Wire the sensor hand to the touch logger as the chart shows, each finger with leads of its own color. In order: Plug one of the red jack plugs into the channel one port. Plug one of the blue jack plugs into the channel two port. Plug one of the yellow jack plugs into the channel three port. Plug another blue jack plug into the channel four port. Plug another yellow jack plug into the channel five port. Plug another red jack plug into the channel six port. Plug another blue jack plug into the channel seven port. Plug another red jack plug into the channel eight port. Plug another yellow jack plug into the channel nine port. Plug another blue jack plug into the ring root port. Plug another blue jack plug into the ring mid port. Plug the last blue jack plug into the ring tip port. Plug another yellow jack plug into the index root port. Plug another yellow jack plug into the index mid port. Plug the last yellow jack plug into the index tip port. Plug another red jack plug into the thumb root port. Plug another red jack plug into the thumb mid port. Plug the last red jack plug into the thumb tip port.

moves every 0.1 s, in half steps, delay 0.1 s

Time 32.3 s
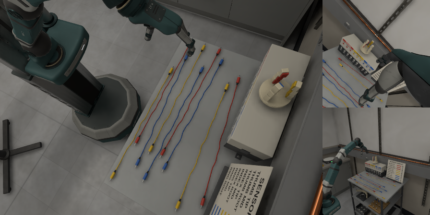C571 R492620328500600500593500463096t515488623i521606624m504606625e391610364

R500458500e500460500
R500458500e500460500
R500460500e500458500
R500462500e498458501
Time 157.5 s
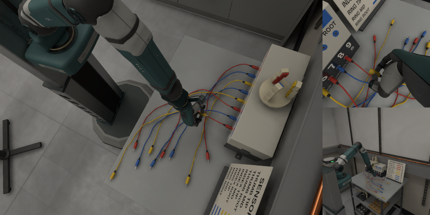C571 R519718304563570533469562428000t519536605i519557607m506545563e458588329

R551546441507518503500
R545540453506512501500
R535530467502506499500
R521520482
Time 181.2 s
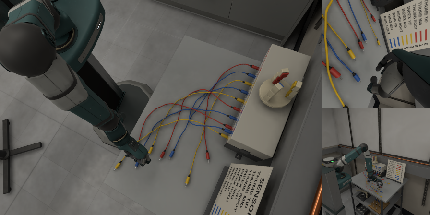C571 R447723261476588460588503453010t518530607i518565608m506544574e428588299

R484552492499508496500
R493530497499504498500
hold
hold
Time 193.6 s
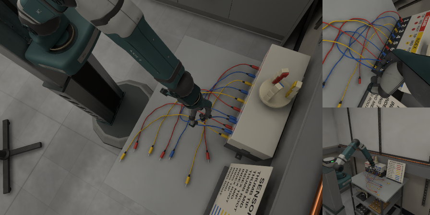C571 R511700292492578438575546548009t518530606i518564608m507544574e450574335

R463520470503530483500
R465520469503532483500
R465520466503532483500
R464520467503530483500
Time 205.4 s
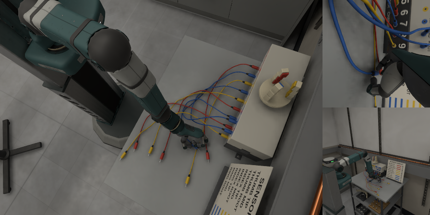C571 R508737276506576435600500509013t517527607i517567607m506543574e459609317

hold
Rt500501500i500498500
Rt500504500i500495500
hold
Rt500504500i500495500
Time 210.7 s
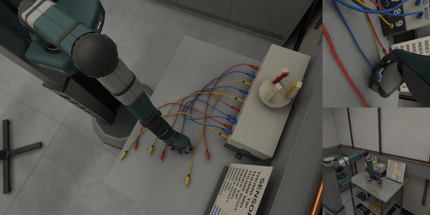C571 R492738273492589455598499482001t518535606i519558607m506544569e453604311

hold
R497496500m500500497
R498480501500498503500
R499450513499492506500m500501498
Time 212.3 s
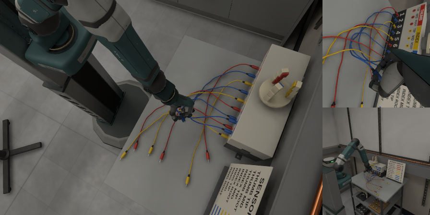C571 R498705301493580441585536539000t518536605i518558607m507545562e447570336

R534484537496468515500t501507497i502492495
R540486535495468516500
R545488532495466516500
R552494527495466516500t501510495i502490493
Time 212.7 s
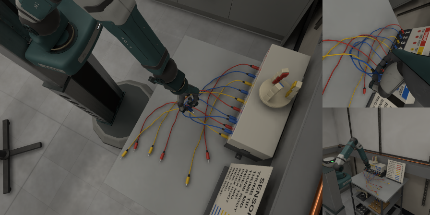C571 R506702309499577436568547556001t518536606i519558607m507545562e449570341

R562496521496468515500t501512493i502488492
R580502511496470515500t501514492i502486491
R593508499498472514500t502516491i502484489
R597514487497480510500t503518490i504483488
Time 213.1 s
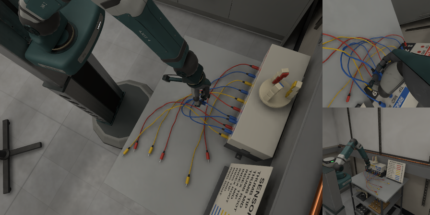C571 R521701312506575434546556568000t517536605i519557607m507545562e457577343

R591516476499488506500
R571516476500494503500
R549512479t502518490
R528506487
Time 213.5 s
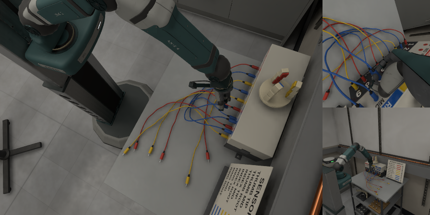C571 R538705308507575434538559571000t518536605i518557607m507545562e464590341

R511502495
Rt502515491i504484489
Rt501511494i503488492
Rt501507497i502491495m500501499
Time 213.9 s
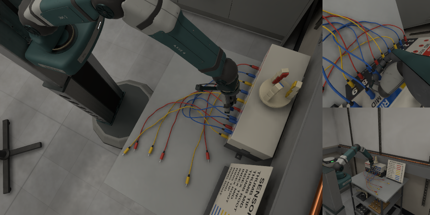C571 R541705306508575434538559571000t518536605i518558607m507545562e465592341

R502502496501494504500t501506497i502492495
R509504491500488510500m500500501
R509504491500490510500m500499501
hold
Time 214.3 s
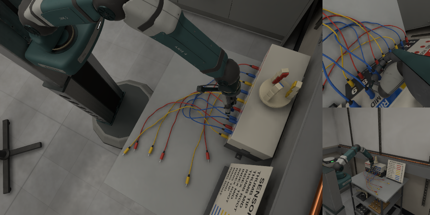C571 R542706305508575434532561573001t518535605i519557607m507546562e466595340

hold
R500500500
hold
hold
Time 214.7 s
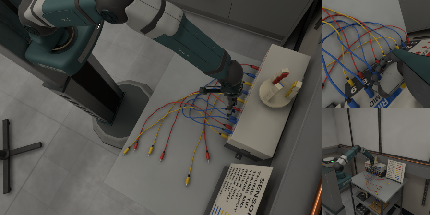C571 R542706305508575434530561573001t518535605i519557607m507545562e466595340

R501498502500502497500
R503498500
R506498498500502497500
R509500496
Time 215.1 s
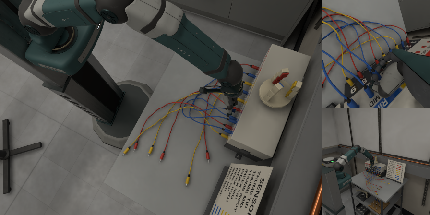C571 R543706305508575434532561573001t518535605i519557607m507545562e466595340

R511500495500500500500
R509500496
R506498498
R506496501t500508497i501492495
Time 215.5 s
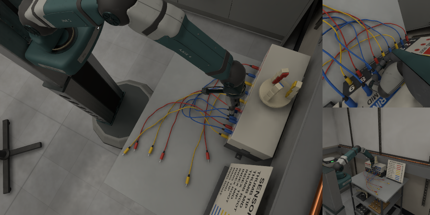C571 R545706304508575434532560573001t518535605i519557607m507545562e467597340

R507496503t500510496i501490494
R507496503t500512494i502488492
R506496501t501514493i503486491
R504496499t501516491i504484489
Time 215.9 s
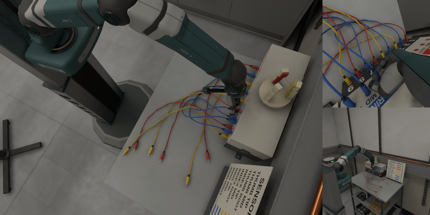C571 R545705305508575434532560573001t519535606i519557607m507545562e467597340

Rt501518490i504483488
Ri504482487
R505496496
R508496494
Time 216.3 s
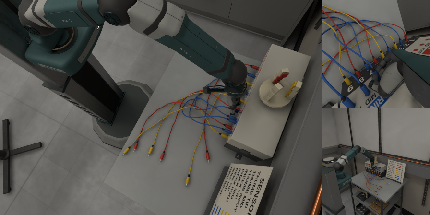C571 R545705305507575434532560573001t519536606i519557607m507545562e467597340

R513494493
R516494491
R517494490
R516494488
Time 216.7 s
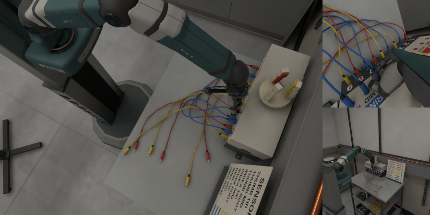C571 R546705304507575435532561573000t519536605i519558607m507545562e467599340

R516494488500502497500
R516494491
R514496495t501518489i504482488
R512496496499500498500
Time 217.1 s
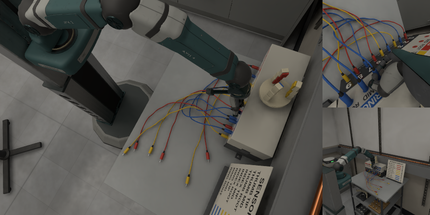C571 R548705303507575434532560573000t520536605i519558607m507545562e468600339

hold
hold
R506498498
R503500500500500500500
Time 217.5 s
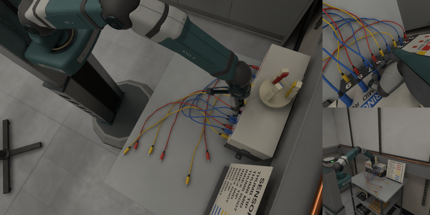C571 R548705303507575434532560573000t520536605i518558607m507545562e468600340

R500500500
R498500501t500514492i503486491
R497500502t500505498i501495498
Rt500499500i500501500
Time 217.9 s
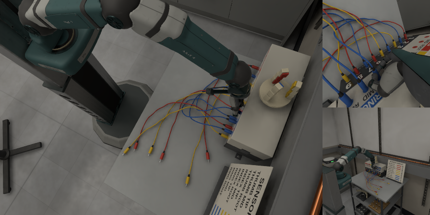C571 R547705304507575434532560573000t520536605i519558608m507545562e468599340

Rt500497500i499503500
Rt500495500i499505499
Rt501496501i500504500
Rt501497500
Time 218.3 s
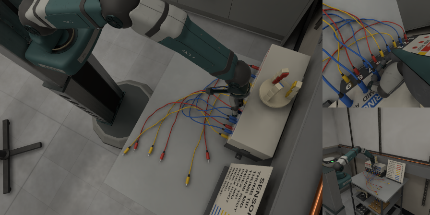C571 R547705304507575435532560573008t520531606i518562607m507545562e468599340

Rt500499500i500502500m500499505
R498498501t498500500m500499506
R494488512500498500500t498500500m500500506
R482474526500496500500m500500506
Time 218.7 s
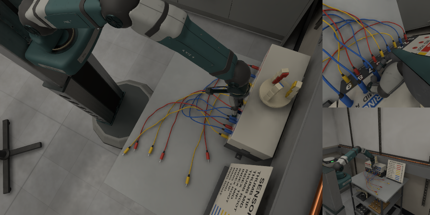C571 R547705304507575435532560573009t519530606i518564607m507544567e467599340

R460456537t499499500m500500505
R439448539500502497500m500499504
R423456524501512494500
R414474503503522490500
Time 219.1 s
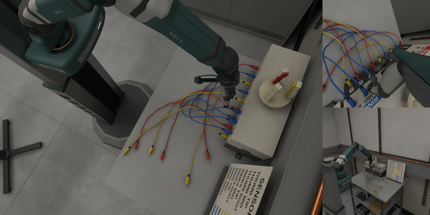C571 R535695312508575434535559572010t518529606i518564607m507543573e459580344

R418492486503528488500m500500501
R427506474503532488500
R435514468503532488500
R439518467503532488500
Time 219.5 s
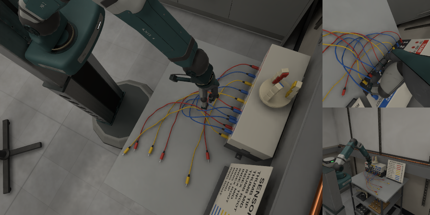C571 R520695308502576435554554565010t518529606i518564607m507543574e452572343

R441520466503532488500
R443520465505532486500
R444520464504534485500
R444520464504532485500
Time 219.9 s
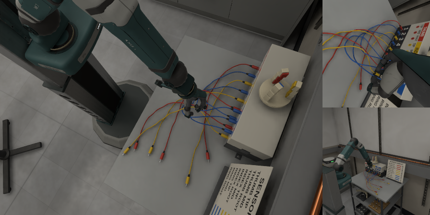C571 R507699301494578438573546551010t518529606i518564607m507543574e448570338

R443520465502532486500
R444518467504532485500
R445518466504532485500
R445520466502532486500
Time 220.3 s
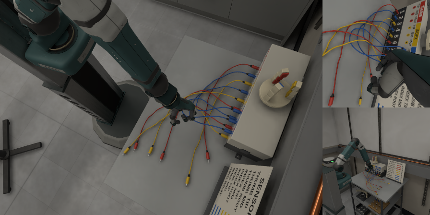C571 R494704293488581443589534529010t518529606i518564607m507543574e444570332

R445520466502532486500
R445520466502532486500
R445518466501532484500
R444520467501532484500
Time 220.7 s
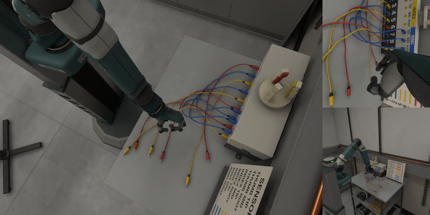C571 R484708287484584448596524510010t518529606i518564607m507543574e442571327

R444522467501532484500
R445524466501532484500
R445528466501532484500
R447534467501530484500
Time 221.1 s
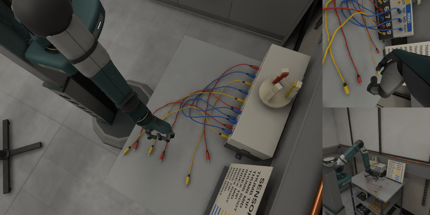C571 R472713280483587453598512487010t518529606i518564607m507543574e440575319

R446552470501530484500
R452564471499526486500
R468562479499518491500
R483552490499508496500
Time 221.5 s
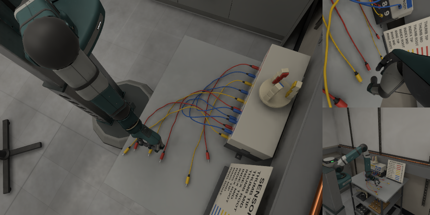C571 R462726274484589458594501466010t518529606i518564607m507543574e439589306

R493530497
R497508500499500498500
hold
R500500500500500500500
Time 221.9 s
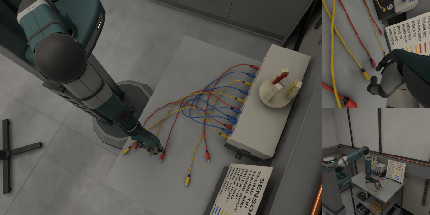C571 R461730273484589457594500465010t518529606i518564607m507543574e440593304

R500504500
R501522504500498500500
R500538507498498501500
R501538504
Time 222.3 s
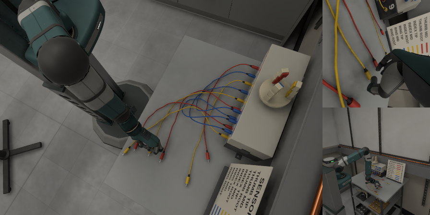C571 R461733274484589457594500465010t518529606i518564607m507543574e440595304

R501530502
R500520500
R500512500
hold
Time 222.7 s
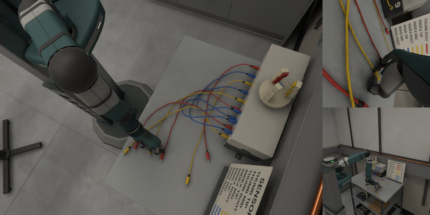C571 R461738274484589457594500466009t517529606i518564606m507543574e442602302

Rt500500501i499500502
Rt500504501i500497501
Ri500496501
R498508501t500504500
Rt501503500i500496501
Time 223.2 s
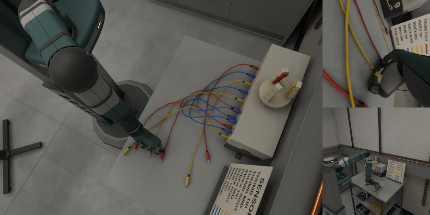C571 R461738274485589457594499466006t517532606i518562607m507543574e442602302

Ri500496501
Rt501498500
Rt501500499i500498500
Rt502509495i502492496m500500497
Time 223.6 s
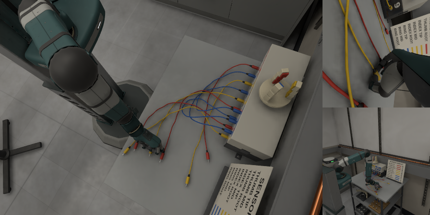C571 R461738274485589456594499466002t517534606i518559607m507543574e442602302

Rt502517491i503486492
Rt502518490i503484491m500500497
Rt502519490i503483491m500500497
Ri504483490m500500497
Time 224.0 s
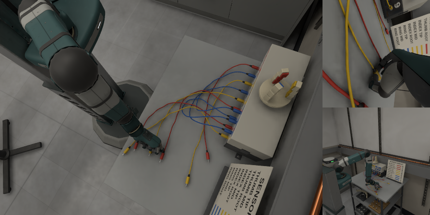C571 R461738274485589456594499466001t518535605i519559606m507543571e442602302

Ri503482490m500500497
Rm500500497
hold
R496500501m500500497
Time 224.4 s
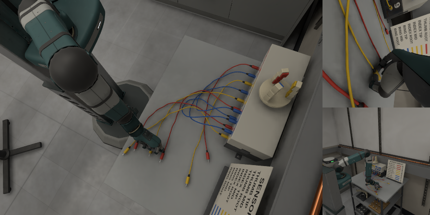C571 R461738274485589456594499466000t517536606i519559607m507543568e442602302

R497484502
R501456509500496503500
R511422522499490506500t502515491i502485490m500501498
R521410539500482507500t502511494i502489493m500501497
